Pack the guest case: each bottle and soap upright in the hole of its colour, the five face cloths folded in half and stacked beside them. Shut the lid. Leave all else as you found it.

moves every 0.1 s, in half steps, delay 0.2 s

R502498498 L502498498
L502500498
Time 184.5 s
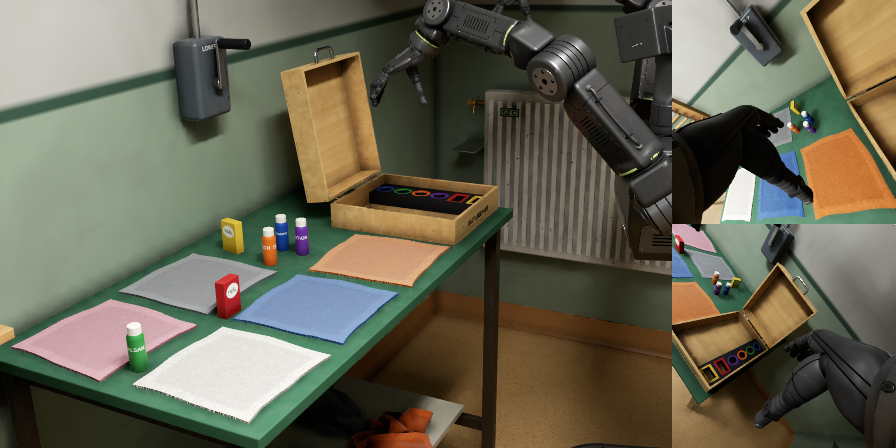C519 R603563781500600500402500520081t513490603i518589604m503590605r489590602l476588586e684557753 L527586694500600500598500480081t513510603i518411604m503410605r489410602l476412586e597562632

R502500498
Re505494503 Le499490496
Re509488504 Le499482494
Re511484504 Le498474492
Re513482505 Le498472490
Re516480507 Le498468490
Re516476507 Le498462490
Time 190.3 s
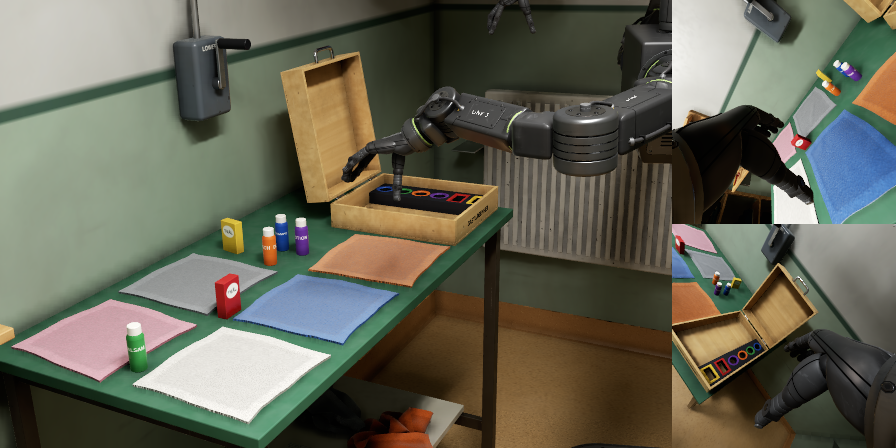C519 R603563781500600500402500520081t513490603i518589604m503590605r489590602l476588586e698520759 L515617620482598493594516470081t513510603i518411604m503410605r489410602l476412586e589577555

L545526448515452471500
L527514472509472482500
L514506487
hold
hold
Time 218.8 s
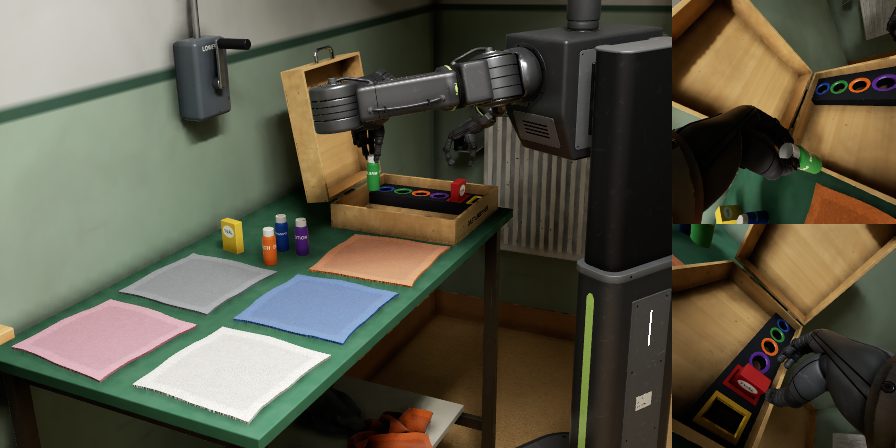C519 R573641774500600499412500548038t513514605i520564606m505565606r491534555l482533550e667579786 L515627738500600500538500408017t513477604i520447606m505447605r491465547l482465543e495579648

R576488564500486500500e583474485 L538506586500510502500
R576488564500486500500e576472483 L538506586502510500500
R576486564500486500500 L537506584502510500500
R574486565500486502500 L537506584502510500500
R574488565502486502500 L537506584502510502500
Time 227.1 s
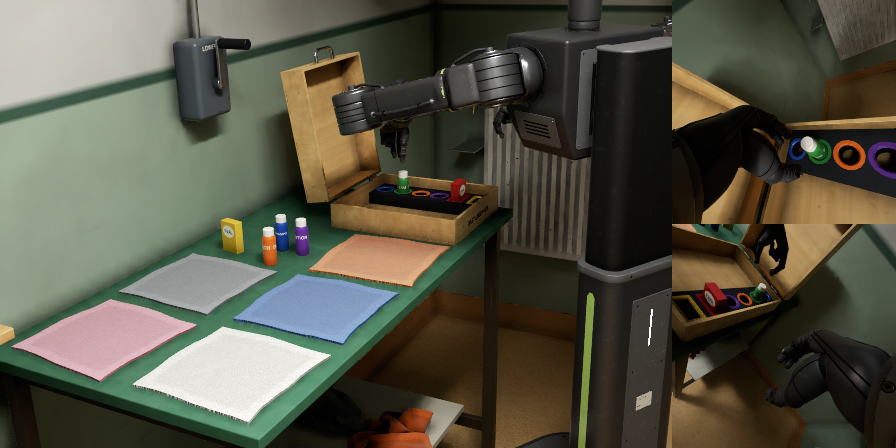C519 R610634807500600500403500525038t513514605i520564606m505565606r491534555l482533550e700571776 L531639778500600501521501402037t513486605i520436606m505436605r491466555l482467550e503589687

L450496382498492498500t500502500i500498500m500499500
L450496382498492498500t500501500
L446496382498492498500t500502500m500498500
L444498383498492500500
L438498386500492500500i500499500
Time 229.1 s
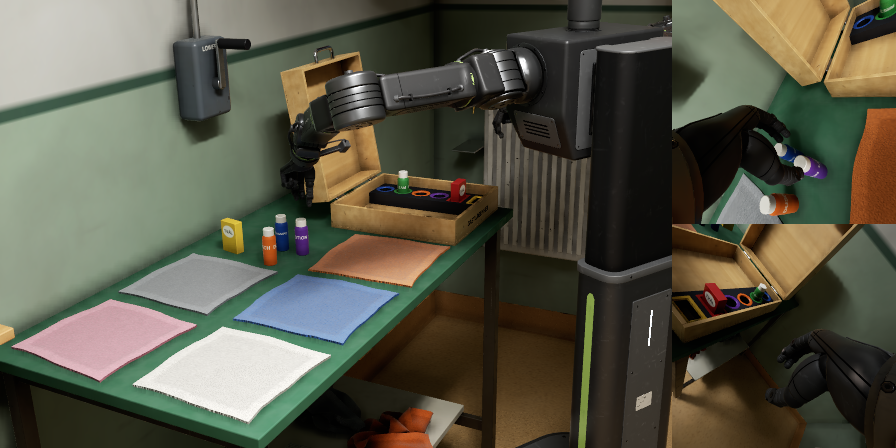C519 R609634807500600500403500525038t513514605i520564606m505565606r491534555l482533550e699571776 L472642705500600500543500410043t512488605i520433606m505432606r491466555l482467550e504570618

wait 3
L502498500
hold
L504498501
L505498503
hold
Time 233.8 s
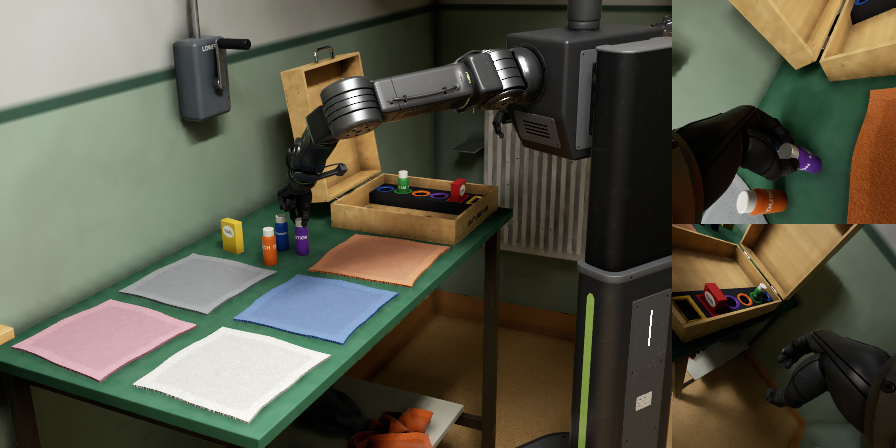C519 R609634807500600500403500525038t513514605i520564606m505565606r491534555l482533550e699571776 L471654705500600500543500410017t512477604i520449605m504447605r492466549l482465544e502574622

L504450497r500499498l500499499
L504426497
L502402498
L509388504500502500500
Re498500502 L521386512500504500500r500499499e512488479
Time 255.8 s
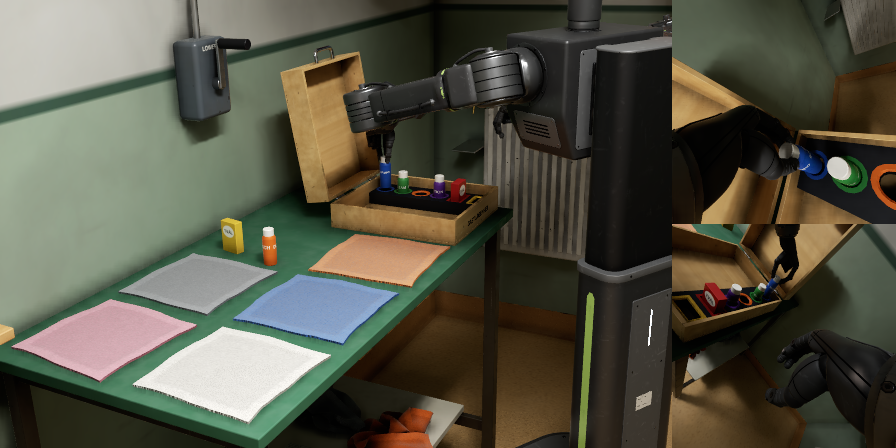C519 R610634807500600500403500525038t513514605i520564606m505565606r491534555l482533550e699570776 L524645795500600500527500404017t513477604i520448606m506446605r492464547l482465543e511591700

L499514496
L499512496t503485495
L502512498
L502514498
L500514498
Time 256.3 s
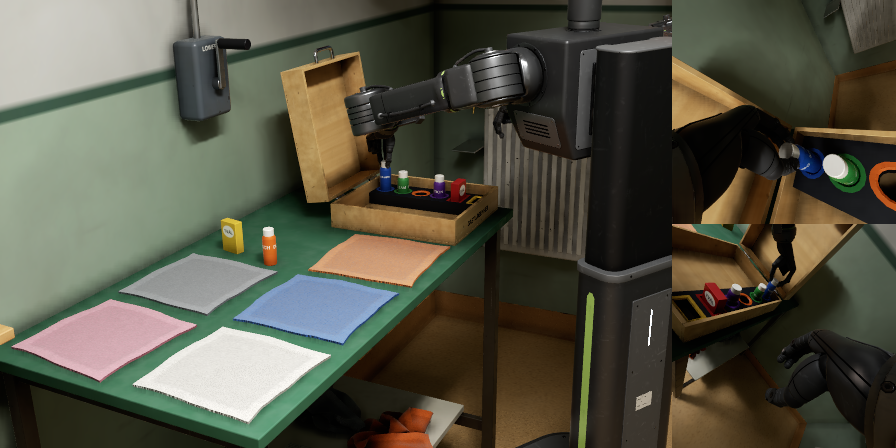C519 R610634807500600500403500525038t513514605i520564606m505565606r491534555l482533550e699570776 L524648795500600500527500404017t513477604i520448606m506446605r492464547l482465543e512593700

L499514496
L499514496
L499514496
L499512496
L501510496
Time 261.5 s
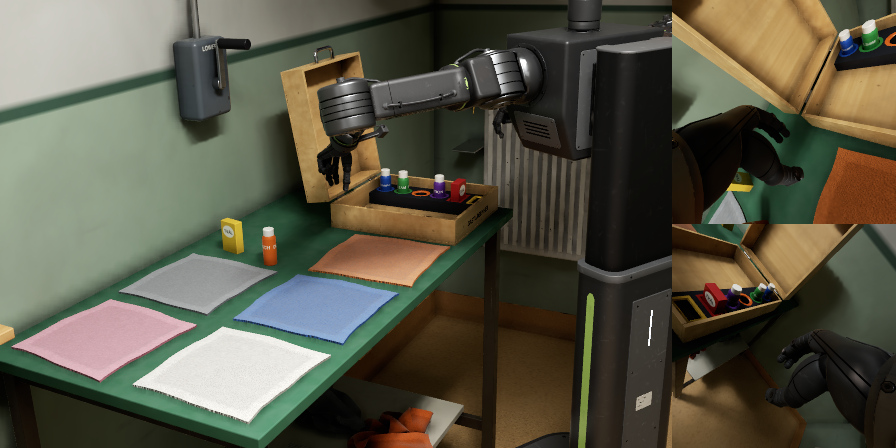C519 R609634807500600500403500525038t513514605i520564606m505565606r491534555l482533550e699570776 L490639717500600500548500413043t512489605i520433605m505433605r492467555l482468550e501573623

L404506427500490500500
L404506427500490500500
L404506429500492502500
L407506431500492502500
L416506439500492502500
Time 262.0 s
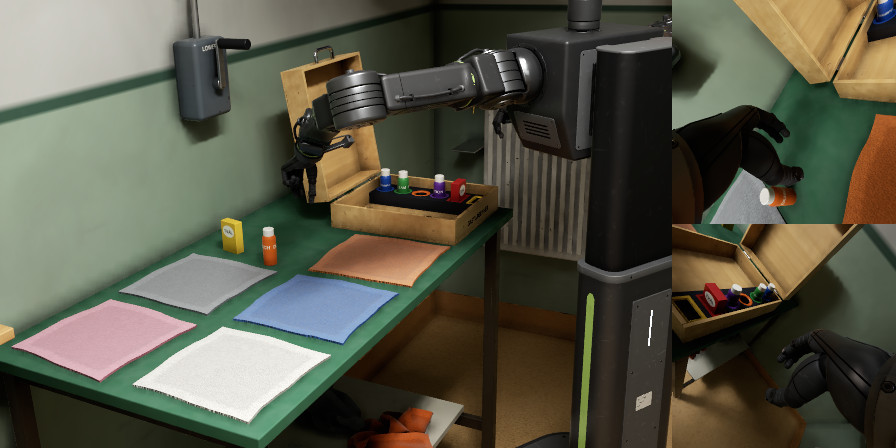C519 R609634807500600500403500525038t513514605i520564606m505565606r491534555l482533550e699570776 L470641703501600500554500416043t512489605i520433605m505433605r492467555l482468550e505569616

L430504447
L449502461498494502500
L468500474
L483500487
hold
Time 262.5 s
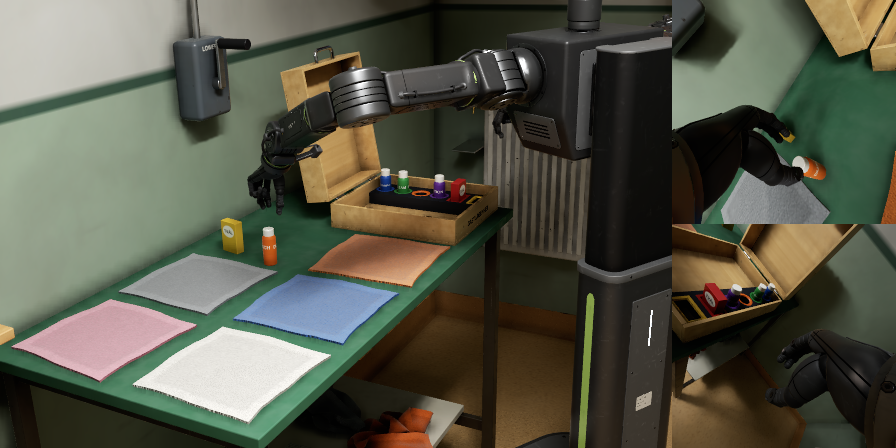C519 R609634807500600500403500525038t513514605i520564606m505565606r491534555l482533550e699570776 L454642691500600500558500418043t512489605i520433605m505433605r492467555l482468550e505568615

L500498498500500500500
hold
hold
hold
L502502500
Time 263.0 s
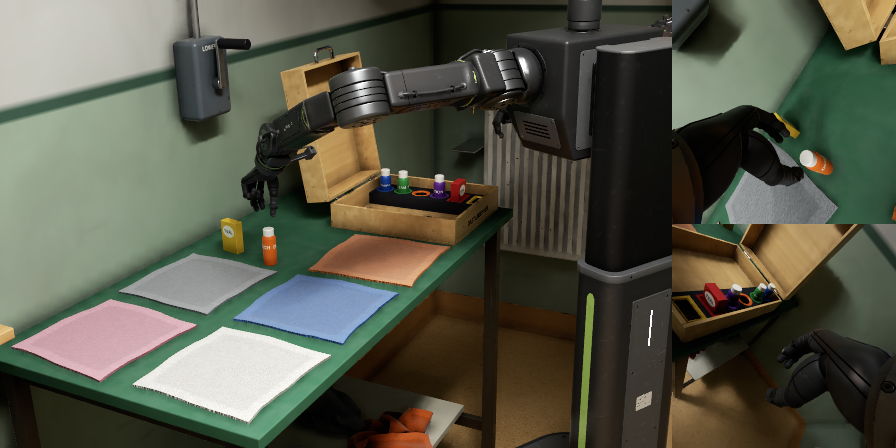C519 R609634807500600500403500525038t513514605i520564606m505565606r491534555l482533550e699570776 L453642691500600500558500419043t512489605i520433605m505433605r492467555l482468550e505568615

L502508500
L502518500
L504526499t500499500
L504538499t501494499i500502500m500503499r500500499
L504546499t500499500m500502500r500499500
L502546502t500496500m500502500
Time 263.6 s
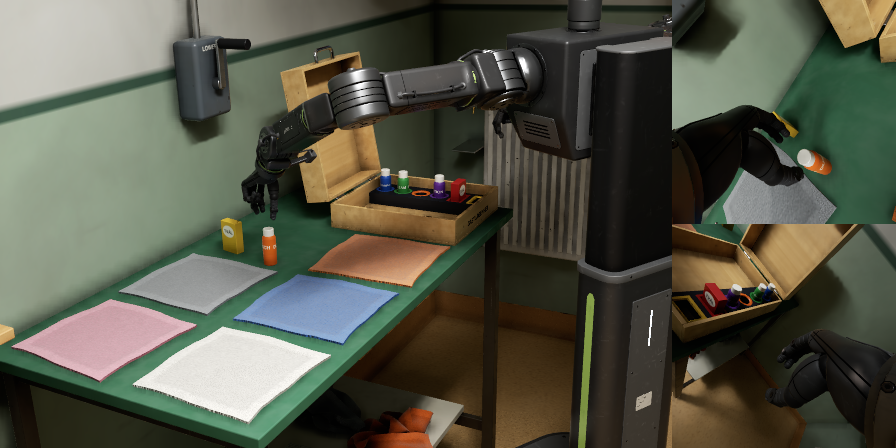C519 R609634807500600500403500525038t513514605i520564606m505565606r491534555l482533550e699570776 L453646691500600500558500419042t512487604i520433605m505433605r492466555l482468550e504570616

L502540500t500502500r500500501
L502528500t500501500
L504518499
Lm500499500
hold
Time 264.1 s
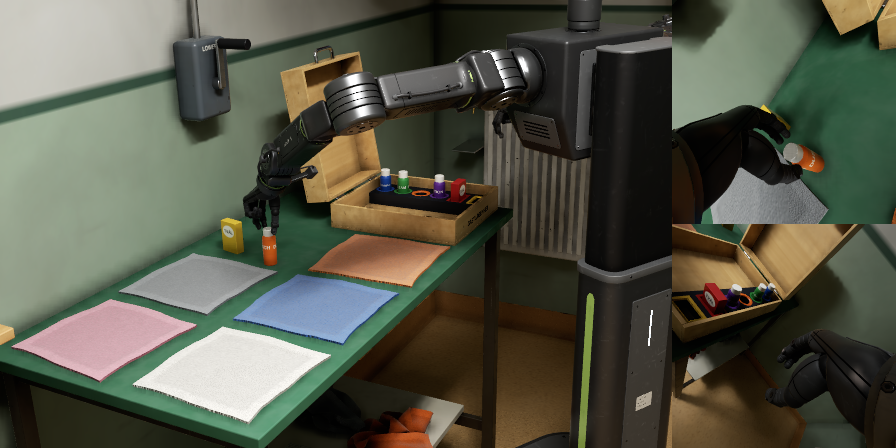C519 R609634807500600500403500525038t513514605i520564606m505565606r491534555l482533550e699570776 L453654691500600500558500419039t512486604i520435605m505435605r492466556l482468550e503572619

hold
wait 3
L502498502
hold
hold
hold
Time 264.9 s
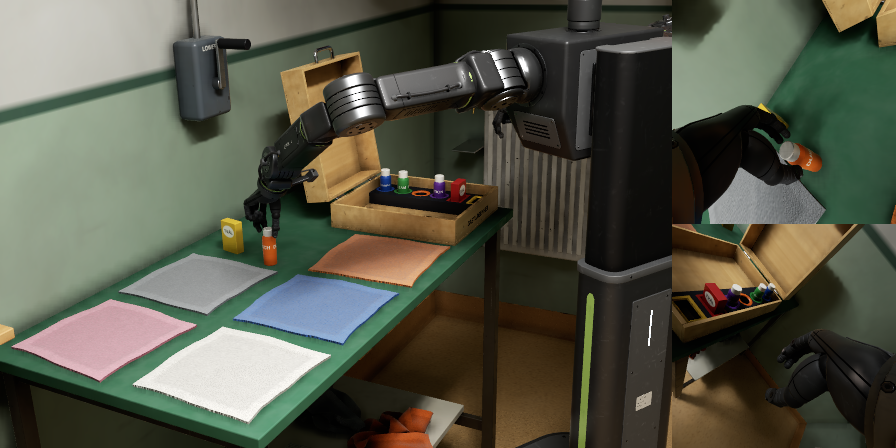C519 R609634807500600500403500525038t513514605i520564606m505565606r491534555l482533550e699570776 L454654691500600500558500419040t512487604i520435605m505434605r492466556l482468550e503572619

hold
Lt500495500i500505500m500505500
hold
Lm500505500
Lt500496500i500504500m500505500
Lt500496500i500504500m500505500
Li500504500m500505500
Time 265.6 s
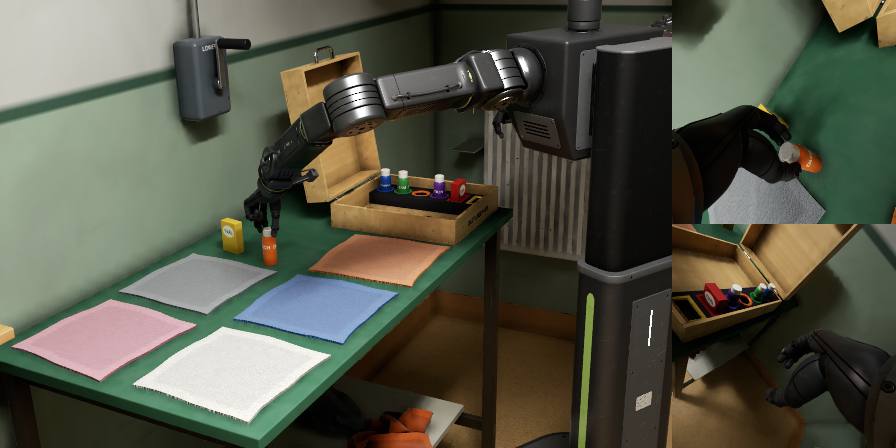C519 R609634807500600500403500525038t513514605i520564606m505565606r491534555l482533550e699570776 L454654691500600500558500419029t513482604i520440605m505440605r492466556l482468550e503572619

Lt500496500i500504500m500505500
Lt500496500i500504500m500505500
Lt500496500i500504500m500505500
Lt500501500i500504500m500499500
Lt500496499i500501500m500502499
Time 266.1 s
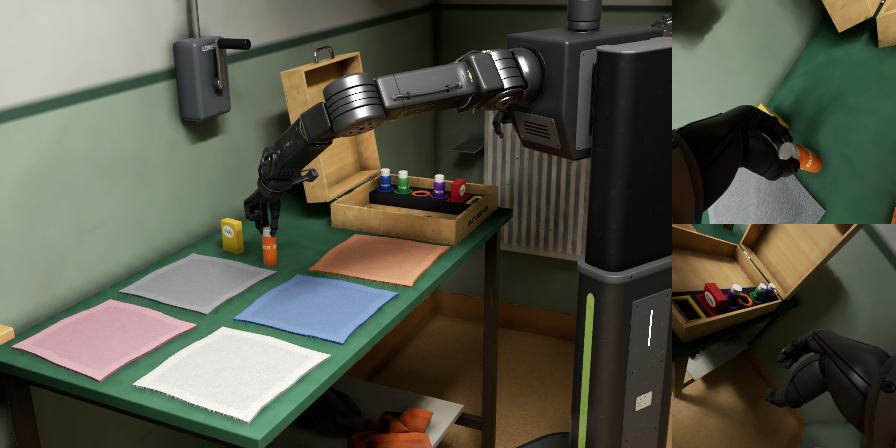C519 R609634807500600500403500525038t513514605i520564606m505565606r491534555l482533550e699570776 L454654691500600500558500419020t513478605i520445605m505446606r492466556l482468550e503572619

Lt501490497i499502499m500504498r500500498l500499499
Lt501485496i499504498m500507497l501500498
Lt501489497m500506498r500500497
Ll501500498
Lr500500498l500500498
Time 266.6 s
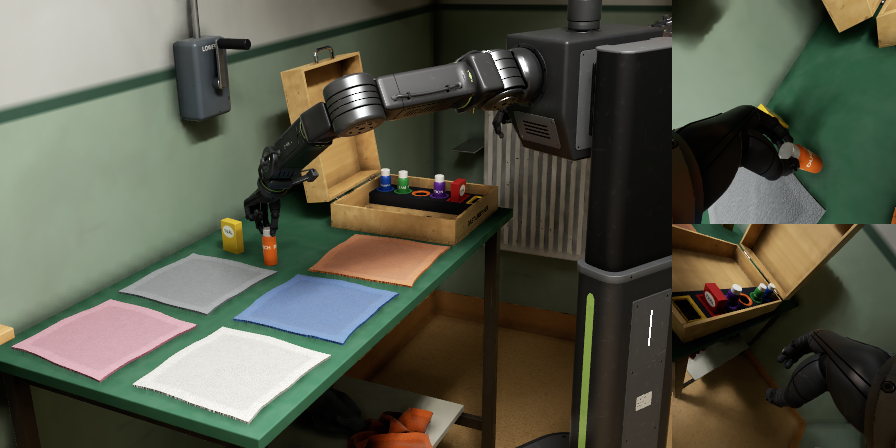C519 R609634807500600500403500525038t513514605i520564606m505565606r491534555l482533550e699570776 L454654691500600500558500419018t513476604i520446605m505446605r492466554l483467548e503572619

Lr500500498l500500498
hold
Lr500500498l500500498
hold
Lr500500498l500499498
L502490500
L502480500t500490498r500499498
L502460500
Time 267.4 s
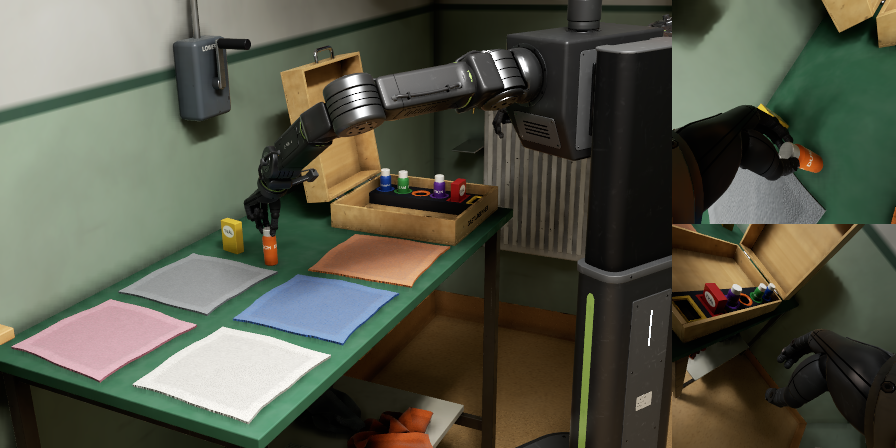C519 R609634807500600500403500525038t513514605i520564606m505565606r491534555l482533550e699570776 L454654691500600500558500419018t513477604i520446605m505446605r492467550l482467544e503572619

L504440497
L504414499
L504394501t500488497i499505499m500507498r499499499l500499499e516480470
L514386507500502500500t501486496i499506499m500507497e517484472
L528390517500506500500t501485496m500508497
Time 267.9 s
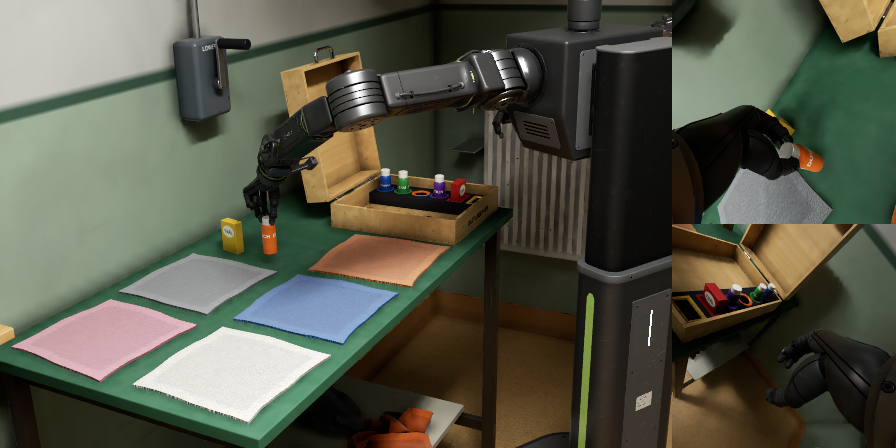C519 R609634807500600500403500525038t513514605i520564606m505565606r491534555l482533550e699570776 L454641692500600500558500419018t513477604i520446605m505446605r492465548l482466544e505568615

L554416536500510500500r500499499
L576446552500514500500
L593472565500518498500
L598486570500520498500
L602494571502520498500
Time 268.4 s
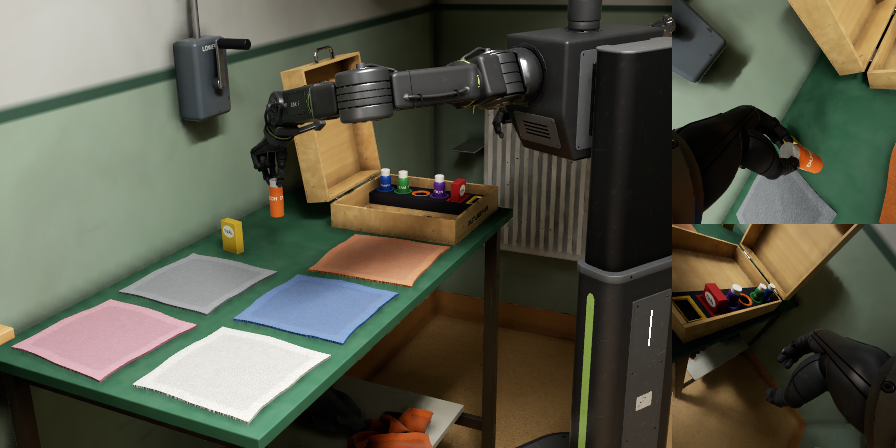C519 R609634807500600500403500525038t513514605i520564606m505565606r491534555l482533550e699570776 L464626699499600500552500415018t513476605i520446605m506446606r491464547l482465543e507567613

L602496571502520500500
L602496571502520500500
L602496571500520500500
L600496572500520500500
L600498572500520500500
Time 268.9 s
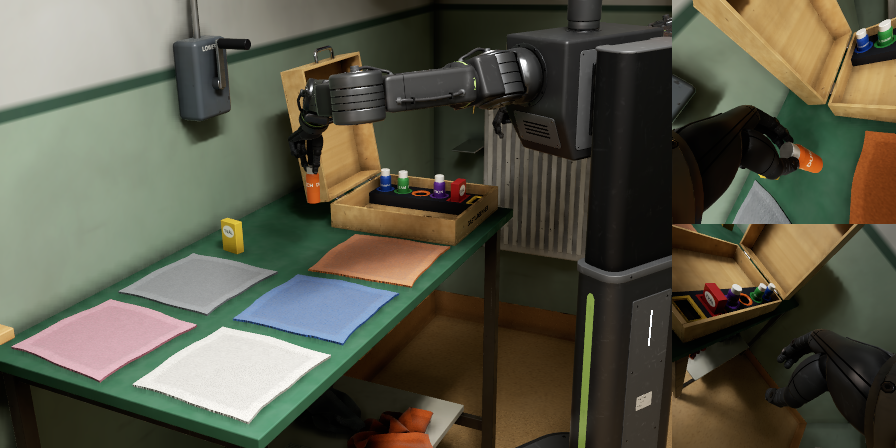C519 R609634807500600500403500525038t513514605i520564606m505565606r491534555l482533550e699570776 L485625714500600500540500408018t513476605i520446605m506446606r491464547l482465543e503570619

L598498574502520500500
L597498576502520500500e471528581
L596496581502520498500
L592496584500522500500
L589498586500522500500
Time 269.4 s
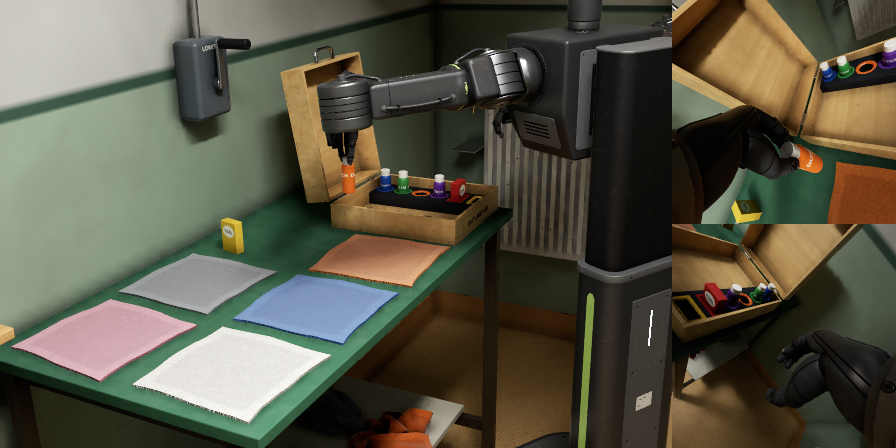C519 R609634807500600500403500525038t513514605i520564606m505565606r491534555l482533550e699570776 L503625729500600500528500404018t513476605i520446605m506446606r491464547l482465543e497576634

L585500587500522500500
L581500590502522500500
L580500592502522500500
L578500595502524500500
L576500597500524500500e516516619
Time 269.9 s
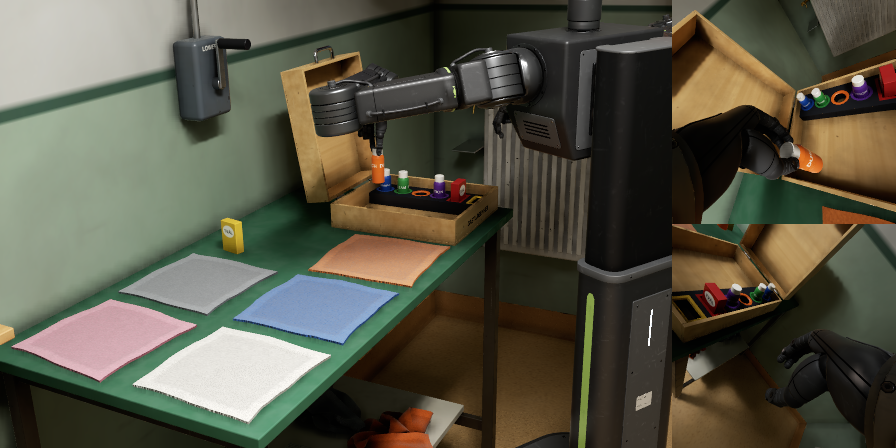C519 R609634807500600500403500525038t513514605i520564606m505565606r491534555l482533550e699570776 L520625747500600500512500401018t513476605i520446605m506446606r491464547l482465543e495582656

L576500597500524500500e524512618
L575500597502522500500e531510616
L574502595502522500500e536508609
L572508594502522500500
L563532581502520500500
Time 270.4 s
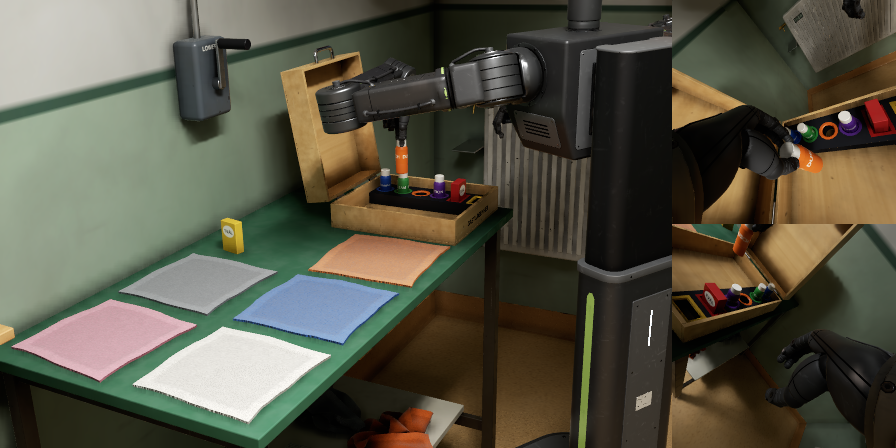C519 R610634807500600500403500525038t513514605i520564606m505565606r491534555l482533550e699570776 L536625768500600499496499400018t513476605i520446605m506446606r491464547l482465543e499585680

L549558564502516500500
L530574537
L513576516
L503560504
L500542498
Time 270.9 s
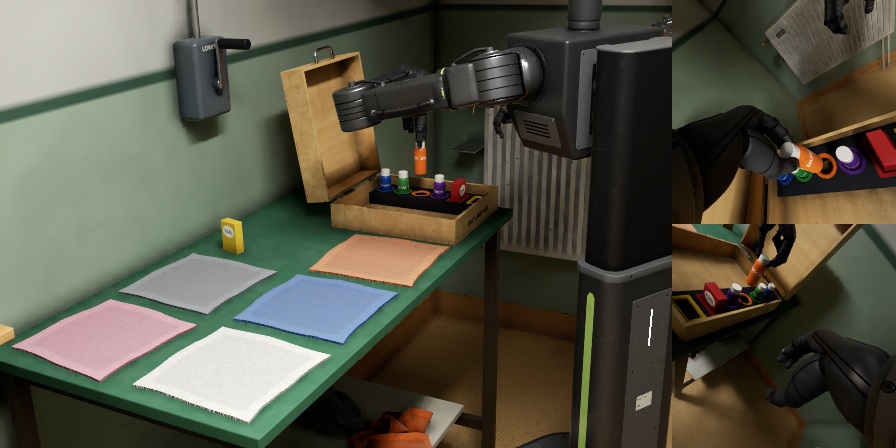C519 R610634807500600500403500525038t513514605i520564606m505565606r491534555l482533550e699570776 L547634782500600499484499401018t513476605i520446605m506446606r491464547l482465543e507591693

L499524496
hold
hold
hold
hold
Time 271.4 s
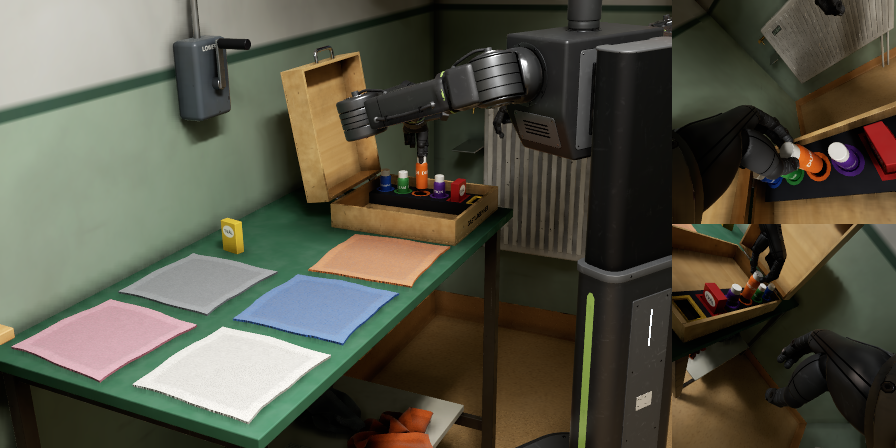C519 R610634807500600500403500525038t513514605i520564606m505565606r491534555l482533550e699570776 L547642783500600500484500401018t513476605i520446605m506446606r491464547l482465543e508594693

hold
hold
L499498496
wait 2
L499500496
L499502496
L497506496
L497510496
L499512496
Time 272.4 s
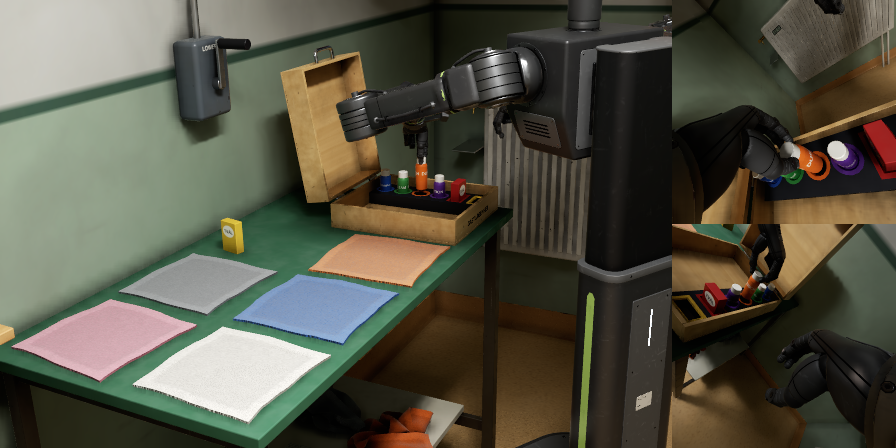C519 R610634807500600500403500525038t513514605i520564606m505565606r491534555l482533550e699570776 L547642782500600500484500401018t513476605i520446605m506446606r491464547l482465543e507594693

L500512498
L502512498
L500514498
L500514498
L500514498
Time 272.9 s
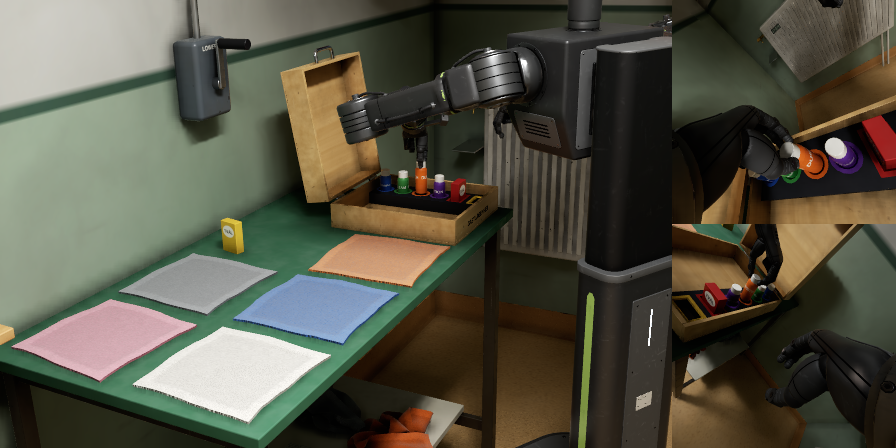C519 R610634807500600500403500525038t513514605i520564606m505565606r491534555l482533550e699570776 L547646782500600500484500401018t513476605i520446605m506446606r491464547l482465543e508595692

L499514496
L499514496
L499514496
L502512498
L502512498
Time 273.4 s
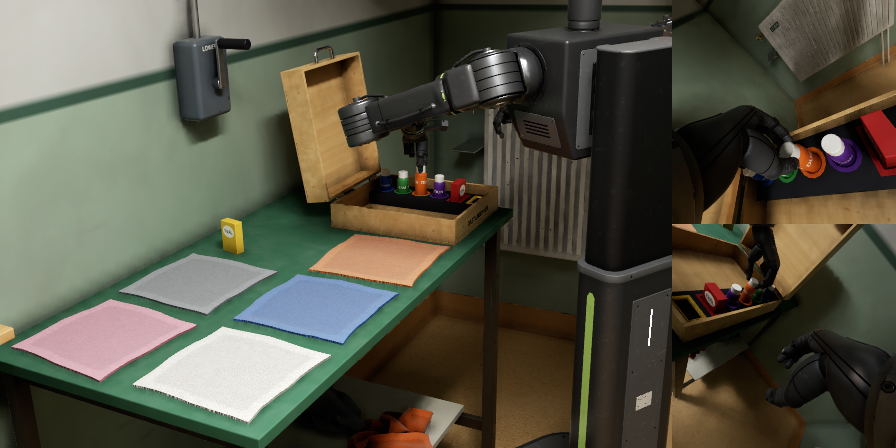C519 R610634807500600500403500525038t513514605i520564606m505565606r491534555l482533550e699570776 L547649782500600500484500401018t513476605i520446605m506446606r491464547l482465543e508597692

L500512498
L499514496
L499514496
L499512496
L500508498
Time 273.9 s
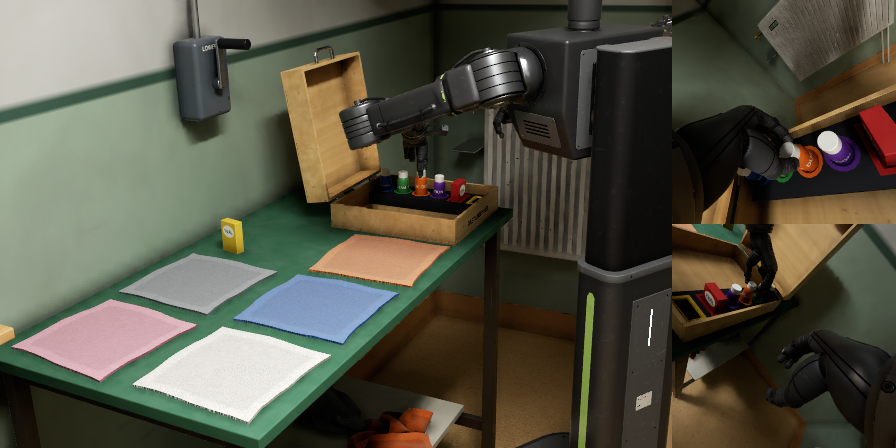C519 R610634807500600500403500525038t513514605i520564606m505565606r491534555l482533550e699570776 L547652782500600500484500401018t513476605i520446605m506446606r491464547l482465543e509598692

L500504498
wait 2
Lt501487496i500506498m499508497
Lt500494498i500503499m499504498
Lt500501500i499500500m501500500
Li499499500m501499500
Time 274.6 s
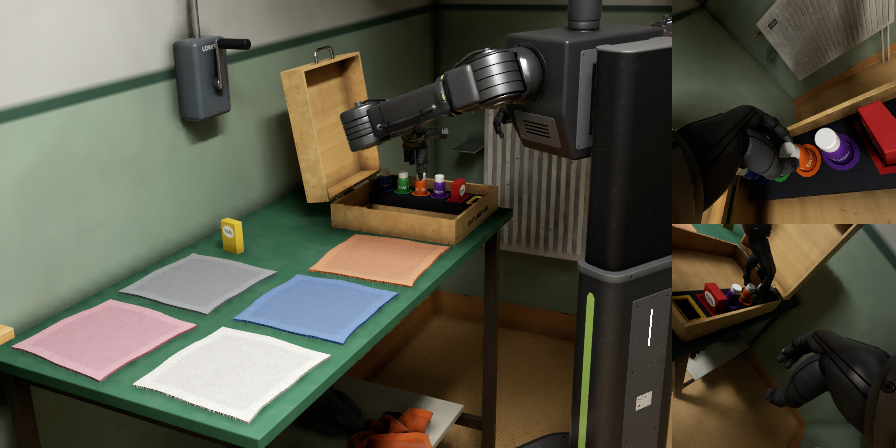C519 R610634807500600500403500525038t513514605i520564606m505565606r491534555l482533550e699570776 L547653782500600500484500401017t513476605i520446605m505446606r491464547l482465543e509599692

Lt500501500i500498500m501498500
Lt500501500i500497500m500497500
Lt500503500i500496500m500496500
Lt500506500i500493500m500493500r500502502l500501502
Lt500505500i500495500r500502505l500501505
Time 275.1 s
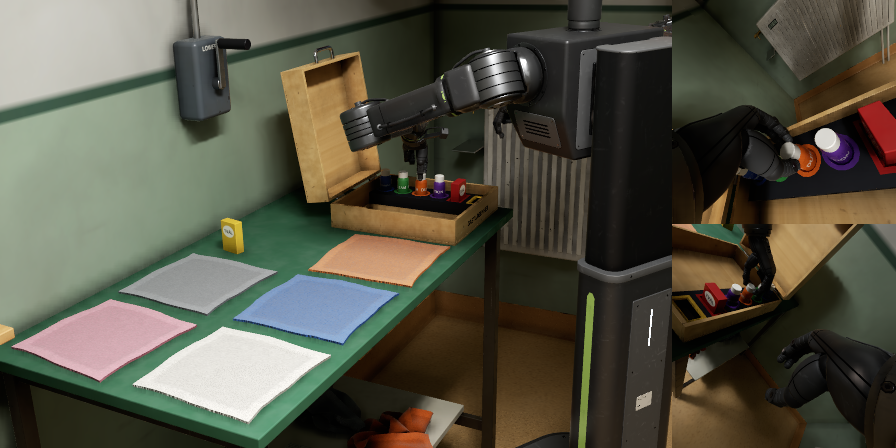C519 R610634807500600500403500525038t513514605i520564606m505565606r491534555l482533550e699570776 L547653782500600500484500401024t513479605i520443605m506443606r491464547l482465543e509599692

Lt500503500r500501504l500501503
Lm499499500r500500503
Lr500500502l500500501
hold
Lr500500502
Ll501500501
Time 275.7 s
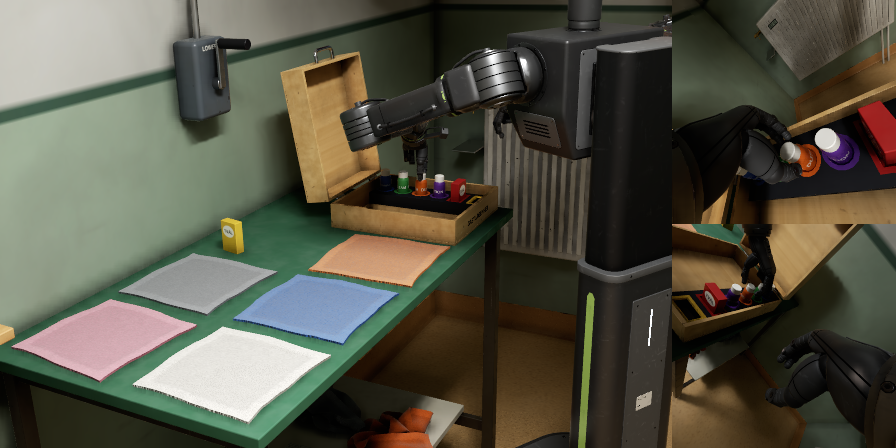C519 R610634807500600500403500525038t513514605i520564606m505565606r491534555l482533550e699570776 L547653782500600500484500401034t513484605i520438605m505437606r492466553l481467547e509599692

Lr500500502l501500501
Ll500500501
Lr500500502l500500501
Ll500500501
hold
L499490496
L499480496l500500501
L499460496e493478505
L496444493i500499500m500499500e488470502
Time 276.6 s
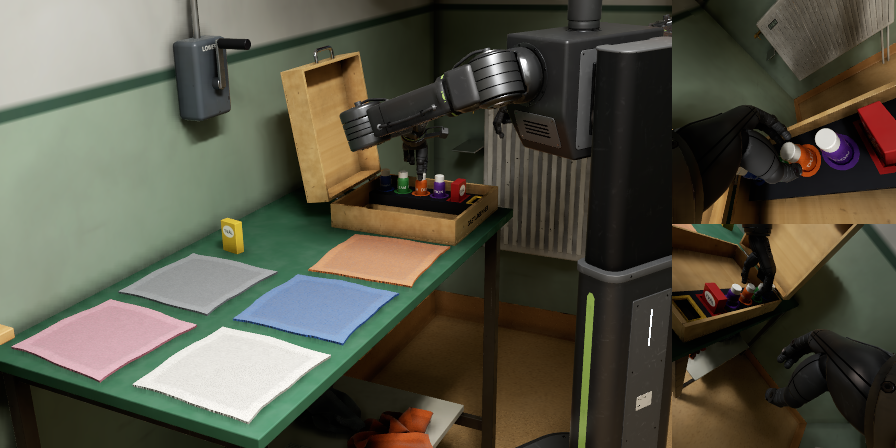C519 R610634807500600500403500525038t513514605i520564606m505565606r491534555l482533550e699570776 L547651782500600500484500401034t513484605i520438605m505437606r492466556l482467550e509598692

L485432475500494502500e476464482
L470432451500490500500t500502500i500498500m500498500l501501500
L451450428500484500500
L439472410500480500500t500503500i500497500m500498500
L431488402500478500500
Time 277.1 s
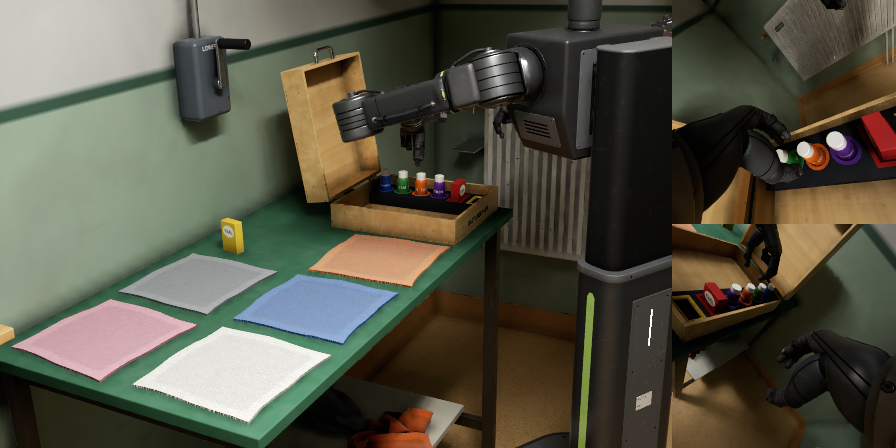C519 R610634807500600500403500525038t513514605i520564606m505565606r491534555l482533550e699570776 L542640776500600500489500401037t513485605i520436605m505436606r492466556l482467550e504592686

L431494398498476500500t500502500i500498500m500498500
L429496398498476500500t500502500i500498500
L431496398498476500500t500503500i500498500m500498500
L430496396500476500500i500498500m500498500
L431496398500476498500t500503500i500498500m500497500
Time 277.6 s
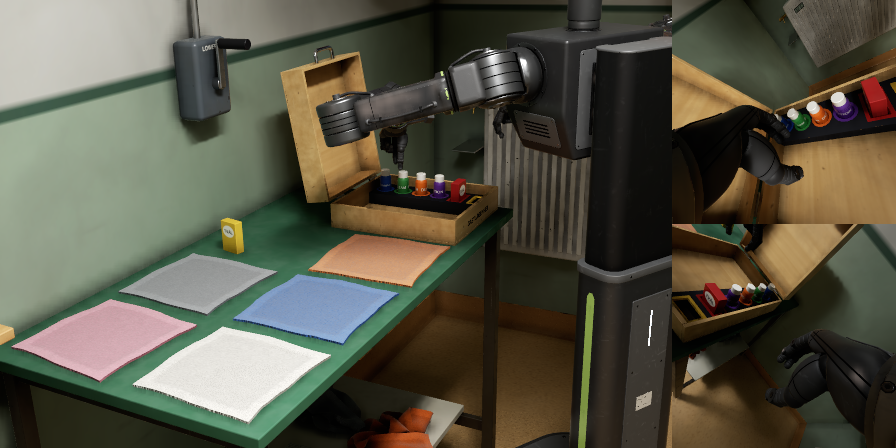C519 R610634807500600500403500525038t513514605i520564606m505565606r491534555l482533550e699570776 L528638756500600500505500400043t512488605i520433605m505433606r492466556l482468550e497589665

L427496398500476498500i500498500
L425498401498476500500t500502500i500497500m500497500
L420498408498476500500t500502500
L414500415498476500500t500503500i500497500m500497500
L407502423500476500500
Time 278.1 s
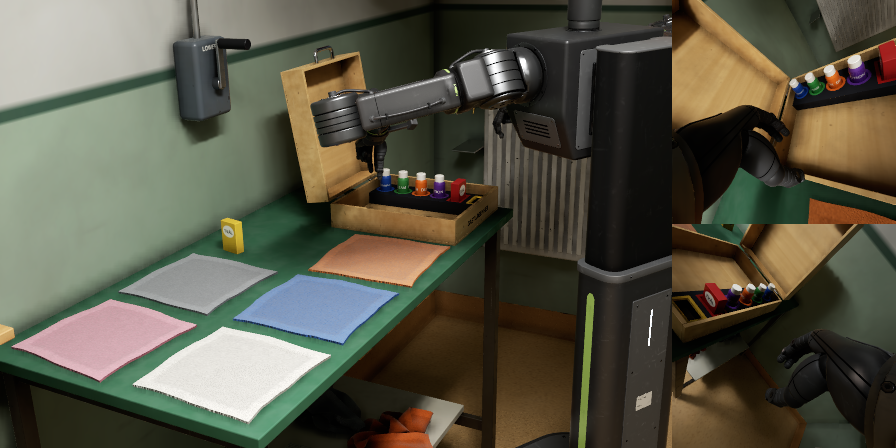C519 R609634807500600500403500525038t513514605i520564606m505565606r491534555l482533550e699570776 L513637736500600500522500402049t512491605i520430605m505429606r492466556l482468550e496583641

L401504432500474500500t500503500i500497500m500497500
L394506442500474500500
L390506451500474500500t500503500i500497500m500497500
L386508462498476502500
L384510470500476502500t500503500i500497500m500497500
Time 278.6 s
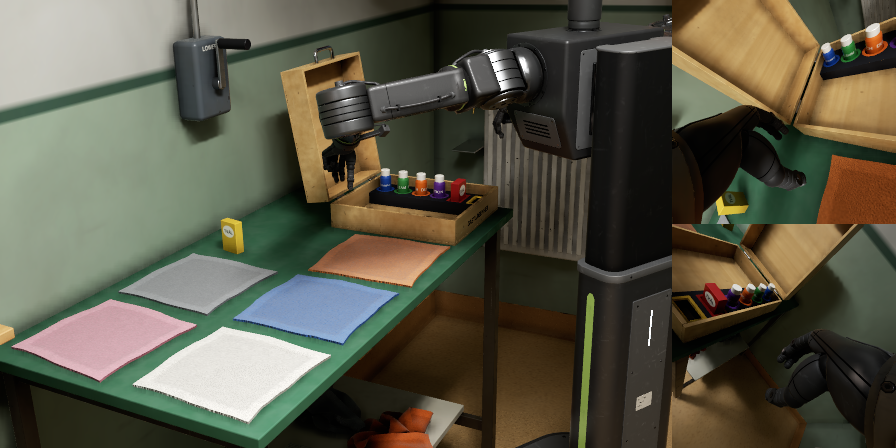C519 R609634807500600500403500525038t513514605i520564606m505565606r491534555l482533550e699570776 L492639723501600500539500408057t512495605i520426605m505426606r492466556l482468550e499576628

L381510477500476502500
L382512481500476500500t500503500i500497500m500498500
L382512483500476500500
L382512483500476502500t500503500i500498500m500498500
L383512485500476502500e489514535
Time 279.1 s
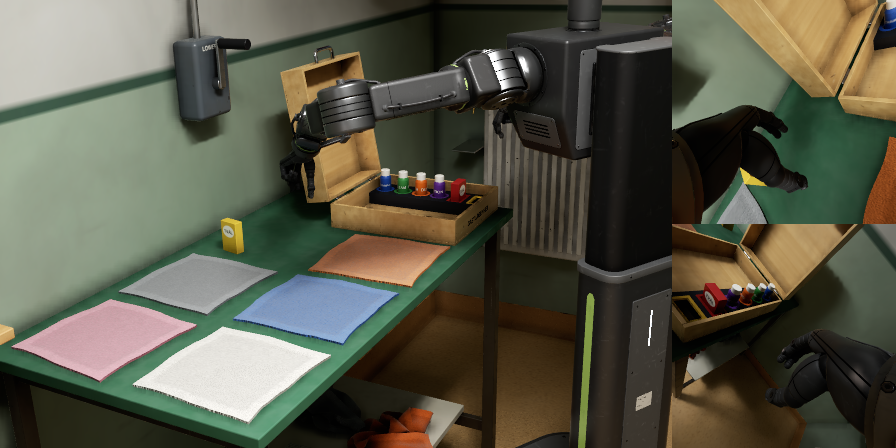C519 R609634807500600500403500525038t513514605i520564606m505565606r491534555l482533550e699570776 L465641717501600500556500417064t512499605i520422605m505423606r492466556l482468550e499576628

L382512483498476502500t501503500i500498500m500497500e488514541
L383512485498476502500e487516549
L385510484500478502500i500498500m500498500
L400508487500480502500t500501500
L418508488500482502500i500499500m500499500
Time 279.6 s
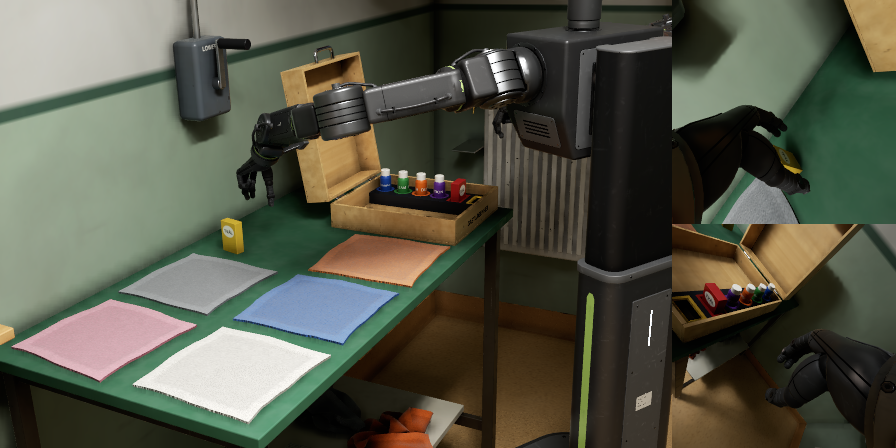C519 R609634807500600500403500525038t513514605i520564606m505565606r491534555l482533550e699570776 L443644714501600500568499426070t513502605i520420606m505420606r492466556l482468550e497579636

L441506491
L462504495498492502500
hold
hold
L500498500
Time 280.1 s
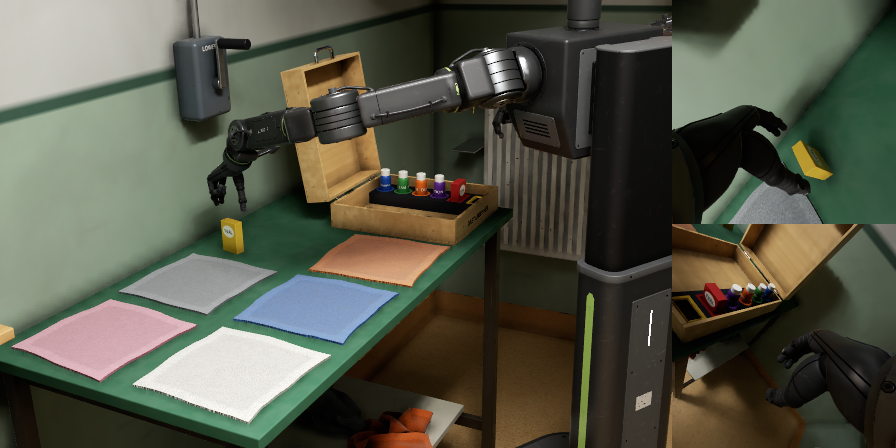C519 R609634807500600500403500525038t513514605i520564606m505565606r491534555l482533550e699570776 L430645713500600500574500432072t513503605i520419605m505419606r492466556l482468550e496582643

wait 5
L504498501
hold
hold
hold
hold
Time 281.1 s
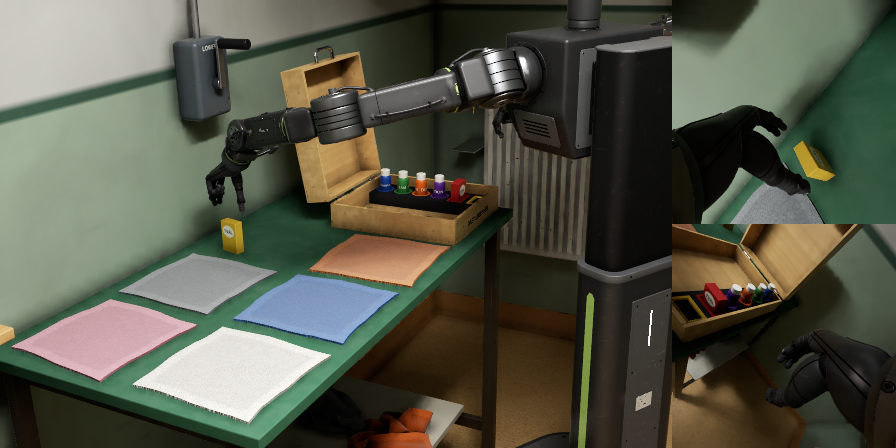C519 R609634807500600500403500525038t513514605i520564606m505565606r491534555l482533550e699570776 L430645713500600500574500432072t513503605i520419605m505419606r492466556l482468550e496582643

L502500500
L502504500
L504512499t500495501i500502501m500502500r500500499
L504520499t500499500i500501500m500501500r500500499
L502530500t500497500i500502500
L502536500t500501499i500499499r500500501
L502542500t500499500i500499500m500501500r500500501
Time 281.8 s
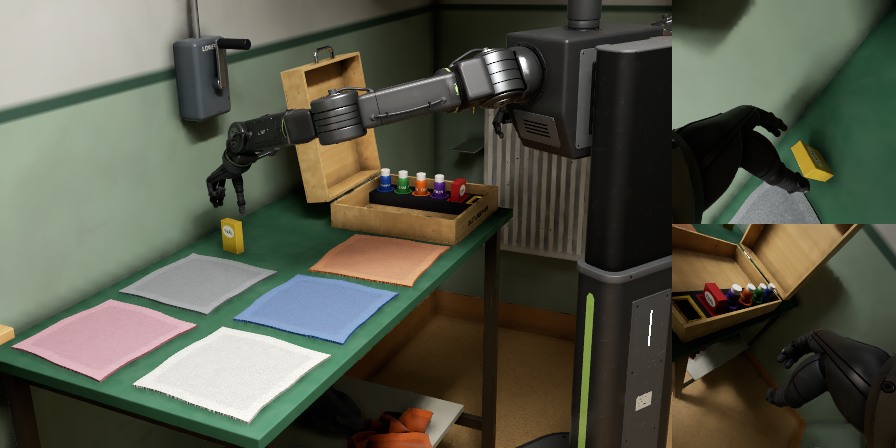C519 R609634807500600500403500525038t513514605i520564606m505565606r491534555l482533550e699570776 L430648713500600500574500432068t513501605i520420606m505420606r492466555l482468550e496584644

L504542499t500494500i500502500m500505499r500500499l500499499
L502538500t499500500i500501500m500501500r500500499l500499500
L502530500t500501500i500501500r499500500
L502522500m500498500r500500501l500500501
L502514500
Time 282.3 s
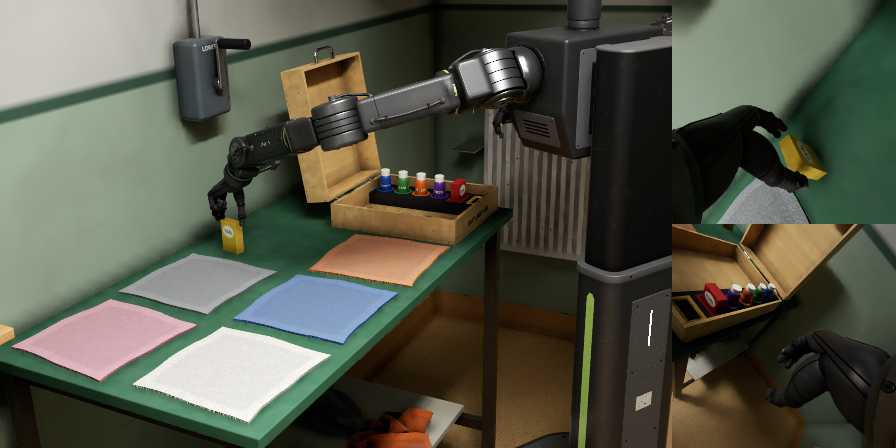C519 R609634807500600500403500525038t513514605i520564606m505565606r491534555l482533550e699570776 L430656713500600500574500432064t513498605i520421606m505422605r492466555l482467549e496587647

hold
hold
hold
hold
Lt500496500i500504500m500505500
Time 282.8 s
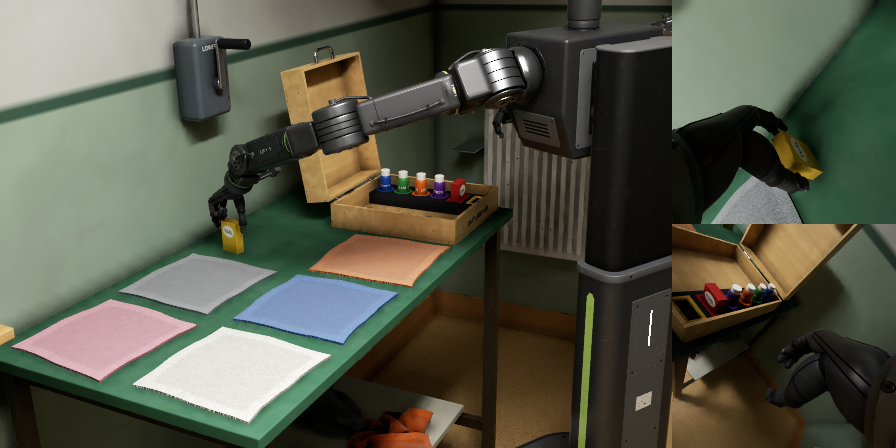C519 R609634807500600500403500525038t513514605i520564606m505565606r491534555l482533550e699570776 L430659714500600500574500432067t513500605i520421606m505421605r492466556l482467550e496588648

hold
Li500504500m500505500
Lt500497500i500504500m500505500
Lt500496500i500504500m500505500
Li500504500m500505500
Lt500497500i500504500m500505500
